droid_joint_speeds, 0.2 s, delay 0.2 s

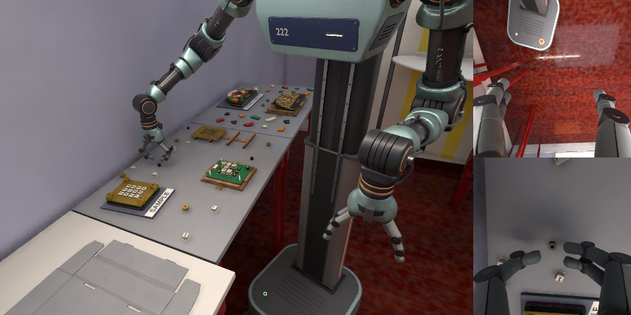R joints -23 52 80 56 -62 -133, 285 -556 31, 0 0 -100, -57 82 0, 30, tips 0 -24 129, 12 23 131, -12 23 130. L joints -28 5 128 4 -99 -75, 262 249 116, 0 0 -100, -21 98 0, 126, tips 0 75 145, 12 -74 147, -12 -74 147. Torso joints 924. Base. Camera 747 362 621, -60 -60 -53, -68 73 -6

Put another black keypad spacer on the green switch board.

[0.17, -0.20, -0.24, -0.14, 0.02, -0.17, 0.84, 0.000, 0.009, 0.001, 0.000, -0.012, 0.000, 0.000, -0.006, 0.000, 0.00, 0.00, 0.00, 0.00, 0.00, 0.00, 0.00, 0.000, 0.000, 0.000, 0.000, 0.000, 0.000, 0.000, 0.000, 0.000, 0.000, 0.000, 0.000, 0.00]
